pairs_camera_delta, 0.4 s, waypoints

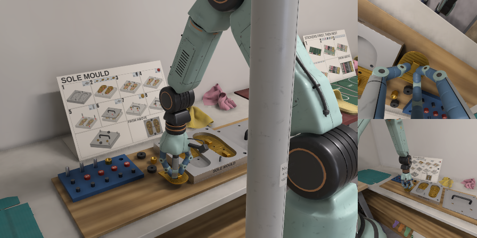R -16 166 1031, -4 90 44, -82 22 -53, 7, tips 0 -24 145, 5 2 146, -5 2 145. Base. Camera 657, 3 -90 -44

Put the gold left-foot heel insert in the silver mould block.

position x=+42 y=-66 z=+24 rotation rx=+0.2 ry=+0.0 rz=+0.1 grip=+9 thumb thumb_x=+0 thumb_y=+20 thumb_z=-9 index index_x=-25 index_y=-13 index_z=-21 middle middle_x=+24 middle_y=-13 middle_z=-20 | base forward=+0 left=+0 turn_left=+0.0
